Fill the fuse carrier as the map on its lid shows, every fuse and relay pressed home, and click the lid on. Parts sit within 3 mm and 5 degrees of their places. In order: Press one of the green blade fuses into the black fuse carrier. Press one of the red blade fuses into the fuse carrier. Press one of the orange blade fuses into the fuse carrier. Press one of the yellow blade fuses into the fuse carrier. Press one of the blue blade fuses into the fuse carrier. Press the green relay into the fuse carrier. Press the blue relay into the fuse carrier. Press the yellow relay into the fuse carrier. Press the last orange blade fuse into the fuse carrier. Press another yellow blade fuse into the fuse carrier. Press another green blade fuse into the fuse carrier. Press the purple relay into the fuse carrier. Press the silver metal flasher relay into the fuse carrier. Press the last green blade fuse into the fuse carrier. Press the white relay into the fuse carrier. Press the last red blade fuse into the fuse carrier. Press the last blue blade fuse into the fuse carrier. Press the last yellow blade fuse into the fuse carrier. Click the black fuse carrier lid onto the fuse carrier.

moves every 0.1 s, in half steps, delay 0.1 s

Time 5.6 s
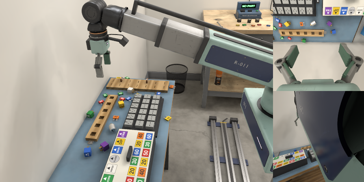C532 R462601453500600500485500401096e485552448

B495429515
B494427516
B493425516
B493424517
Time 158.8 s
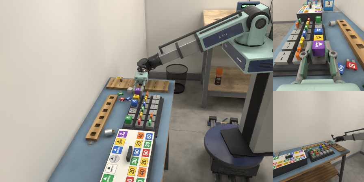C532 R490670518480517404402500521027e525650572

R500516500500500498500
R500518500
R500522500502500499500
R500528500504500499500
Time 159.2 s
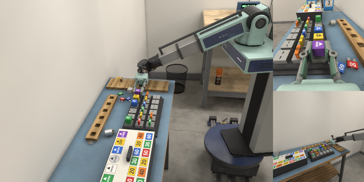C532 R491672518480517404402500521027e525652572

R500532500507500497500
R500534500
R500532500
hold
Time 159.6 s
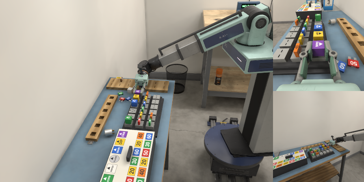C532 R490673518479517404402500521027e525654572

hold
R500518500504500499500
R500508500502500499500
R500502500
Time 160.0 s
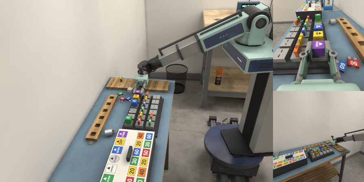C532 R490673518479517404402500521027e525654572

R500496500500500500500
hold
hold
hold
R500496500500500500510
